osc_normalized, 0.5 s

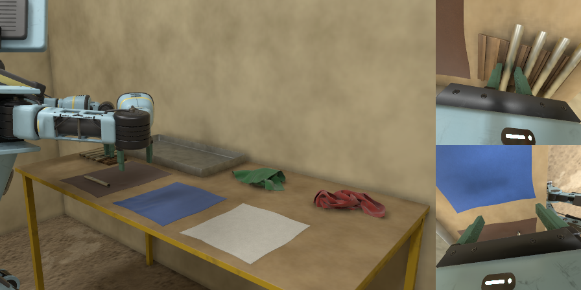R 438 -287 931, 0 0 -100, -100 -1 0, 110. L 638 176 831, 0 0 -100, -2 100 0, 28. Base. Camera -407 -1411 1366, 73 64 -26, 66 -75 1

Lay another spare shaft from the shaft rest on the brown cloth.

[0.000, 0.000, 0.000, 0.000, 0.000, 0.000, -1.00, 0.000, 0.002, -0.006, 0.000, 0.000, 0.000, 0.62, 0.000, 0.000, 0.000]
